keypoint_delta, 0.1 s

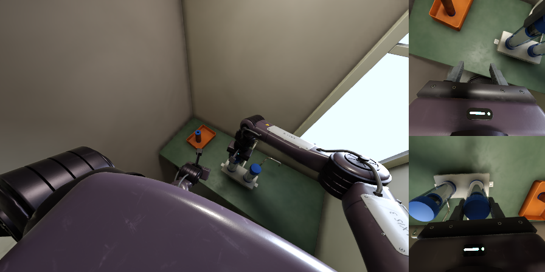R 171 686 320, 0 100 1, -85 0 52, 53. L -14 676 263, 19 87 46, 93 -1 -37, 61. Base. Camera 850, 0 82 57, 100 0 0

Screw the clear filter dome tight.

R499501500472499481531500513 L500500500 B500500500
